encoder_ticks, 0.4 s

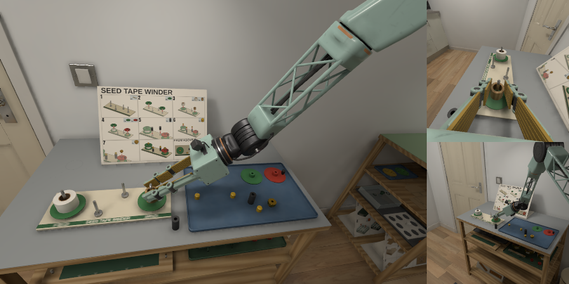R joints 36 54 98 124 37 28, 970 -468 70, 83 2 -56, 2 -100 0, 38. Torso joints 143. Base. Camera 908 -19 560, -20 -80 -56, -98 17 10
2454,2665,3164,3455,2465,2366,38,143,0,0,2048

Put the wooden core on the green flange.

2455,2667,3164,3456,2467,2364,49,143,0,0,2048
